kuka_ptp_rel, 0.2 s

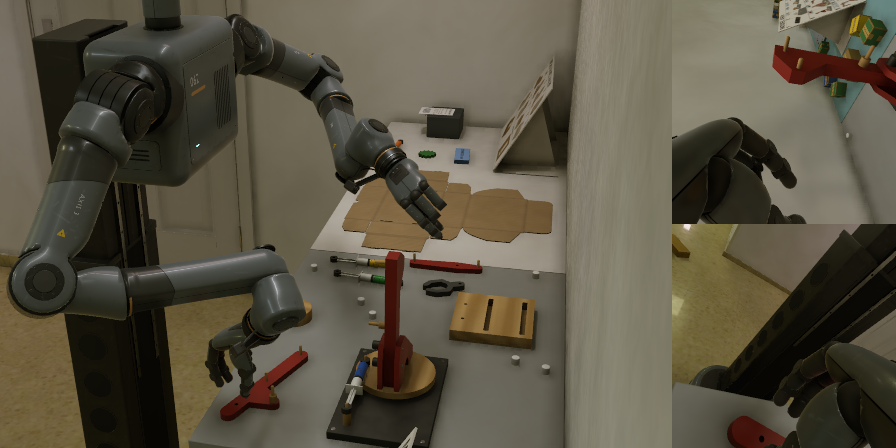R joints -14 47 -29 125 67 -100 -112, 226 -217 60, -1 4 -100, -90 44 3, 37, tips 17 20 124, 26 73 124, 6 73 125, -13 40 67. L joints 28 64 -63 126 -10 -30 24, 528 67 262, 71 0 -71, -25 94 -24, 13, tips 17 -26 123, 25 -67 125, 6 -44 75, -13 -40 67. Torso joints 759. Base. Camera 721 -1365 907, -24 88 -41, 97 25 -1

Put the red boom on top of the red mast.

R: PTP_REL {A1 1.95, A2 0.13, A3 -4.41, A4 -0.96, A5 -3.45, A6 -0.61, A7 -2.05}
R: GRIP(37.0)
